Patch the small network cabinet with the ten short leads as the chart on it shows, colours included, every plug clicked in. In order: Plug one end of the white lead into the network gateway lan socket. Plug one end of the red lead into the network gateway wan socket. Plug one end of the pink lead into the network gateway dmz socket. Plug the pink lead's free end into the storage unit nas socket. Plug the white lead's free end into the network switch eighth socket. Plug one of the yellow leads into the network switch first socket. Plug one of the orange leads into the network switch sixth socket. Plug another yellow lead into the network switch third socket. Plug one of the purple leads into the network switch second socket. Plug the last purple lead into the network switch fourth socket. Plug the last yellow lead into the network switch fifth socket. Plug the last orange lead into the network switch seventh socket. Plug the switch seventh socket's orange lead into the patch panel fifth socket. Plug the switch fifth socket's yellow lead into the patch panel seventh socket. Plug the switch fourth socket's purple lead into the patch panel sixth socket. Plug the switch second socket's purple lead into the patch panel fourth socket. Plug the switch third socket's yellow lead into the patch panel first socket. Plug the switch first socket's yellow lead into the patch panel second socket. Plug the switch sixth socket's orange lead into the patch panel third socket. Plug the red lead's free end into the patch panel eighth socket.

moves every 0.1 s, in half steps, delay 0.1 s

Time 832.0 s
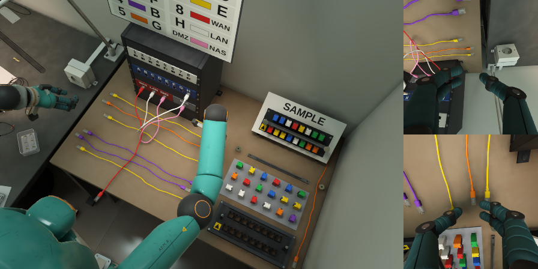C565 R524776369501600501551499586031t500476645i512524647m488524647e508714297 L402743401540576551422499563031t500524645i512477646m488477646e305691364

B520500500
hold
hold
hold
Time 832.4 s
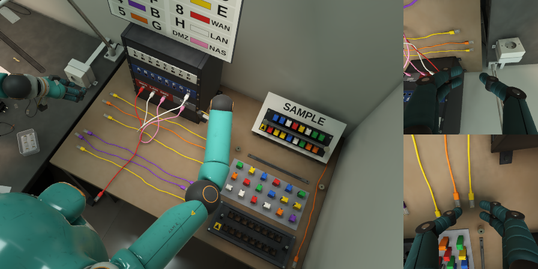C565 R528778376500600500551500586031t500476645i512524647m488524647e511714302 L405744408540577550422500563031t500524645i512477646m488477646e308691369

hold
R502506504498500501500
hold
hold
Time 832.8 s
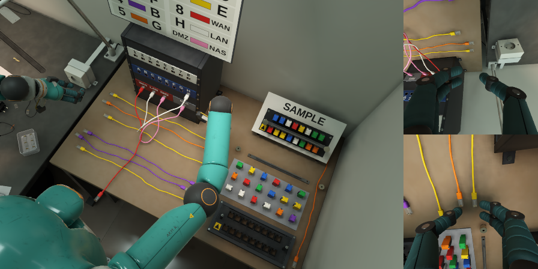C565 R527777375500600500551500586031t500476645i512524647m488524647e510714302 L405744407540577550422500563031t500524645i512477646m488477646e307691368

hold
hold
R501502502
R502508504500498500500i500498500m500499500
